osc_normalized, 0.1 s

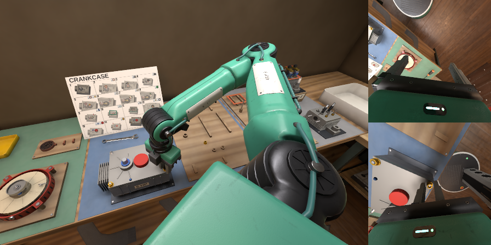R 363 -252 100, 0 0 -100, -100 -8 0, 22. L 465 316 428, 0 0 -100, 0 100 0, 110. Base. Head -49 42. Camera 109 -63 598, 49 -55 -68, -75 -66 0

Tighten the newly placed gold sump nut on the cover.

[0.000, 0.000, 0.000, 0.000, 0.000, 0.251, 0.60, 0.000, 0.000, 0.000, 0.000, 0.000, 0.000, -1.00, 0.000, 0.000, 0.000, 0.000, 0.000]
